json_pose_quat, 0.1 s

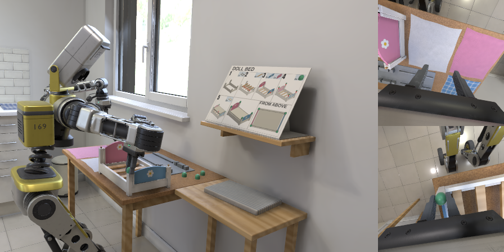R 253 -214 116, -17 0 -99, -1 100 0, 24. L 347 320 242, 9 0 -100, -1 100 0, 60. Base. Camera -316 -1362 547, 60 78 -18, 80 -60 6
{"right": {"position": [0.253, -0.214, 0.116], "rotation": [0.086, 0.006, -0.996, 0.001], "gripper": 0.024}, "left": {"position": [0.347, 0.320, 0.242], "rotation": [0.044, -0.006, 0.999, -0.001], "gripper": 0.060}, "base": [0.000, 0.000, 0.000]}

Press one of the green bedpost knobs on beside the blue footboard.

{"right": {"position": [0.253, -0.214, 0.118], "rotation": [0.086, 0.005, -0.996, 0.000], "gripper": 0.000}, "left": {"position": [0.348, 0.320, 0.242]}}
